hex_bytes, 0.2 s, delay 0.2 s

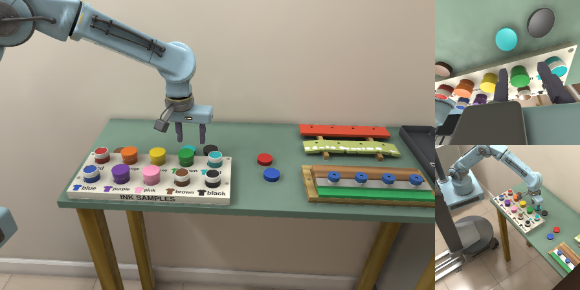R -89 463 717, 0 100 0, 99 0 -15, 46. Base. Camera 535, 0 56 83, 100 0 0

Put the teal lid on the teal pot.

86D7C08A68008008005B3800800800
